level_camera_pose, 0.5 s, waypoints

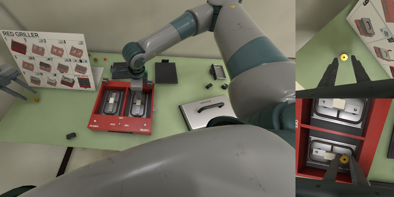R -45 531 320, 0 100 0, 1 0 100, 30. L -642 529 317, 0 100 -1, 58 0 81, 40. Base. Camera 587, 0 87 49, 100 0 0
R489633330500600500501500600030 L339632329500600499558500581040 B500500500

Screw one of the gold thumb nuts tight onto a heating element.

R489633330500600500501500600013
